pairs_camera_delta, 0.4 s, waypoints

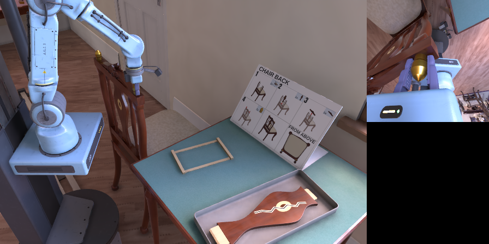R -188 -124 1227, 0 78 62, 31 59 -74, 28. Base. Camera 1645, 0 -78 -62

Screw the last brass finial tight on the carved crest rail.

position x=+1 y=-4 z=-10 rotation rx=+0.0 ry=+0.3 rz=+0.4 grip=+16 | base forward=+0 left=+0 turn_left=+0.0
